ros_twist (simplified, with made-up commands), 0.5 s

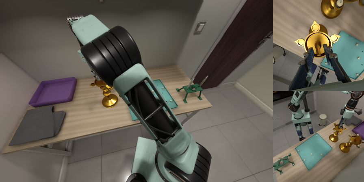R 390 485 1094, -1 -1 -100, 95 -31 0, 33. Base. Camera -6 150 1504, 61 13 -78, 21 -98 0

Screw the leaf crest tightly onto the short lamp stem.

twist: {linear: {x: 0.001, y: 0.000, z: -0.001}, angular: {x: 0.01, y: 0.00, z: 0.22}}
gripper: {position: 0.051}
cmd_vel: {linear: {x: 0.000, y: 0.000}, angular: {z: 0.000}}
